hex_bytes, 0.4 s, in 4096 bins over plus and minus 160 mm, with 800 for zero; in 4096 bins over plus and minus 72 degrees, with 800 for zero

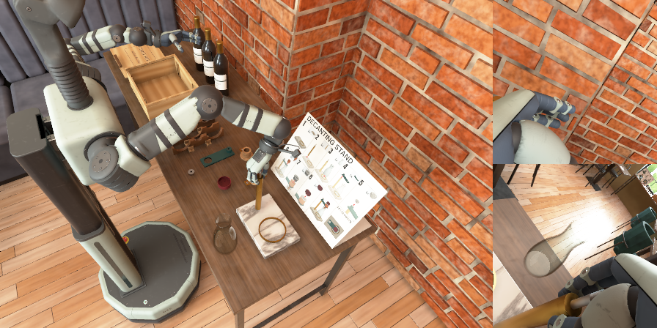R 49 892 649, 5 100 -2, -78 2 -62, 15, tips 13 22 105, 20 50 106, 6 49 105, -9 36 47. L -210 691 1144, 81 18 -56, -57 2 -82, 81, tips 13 10 103, 18 -89 104, 3 -89 105, -11 -90 102. Base. Camera 1112, 1 78 63, 100 -1 0

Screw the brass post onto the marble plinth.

82381980D7E37E3C6FFF3800800800800800800800800800800800800803803805800800800000800800800800800800800800800800800800800800800
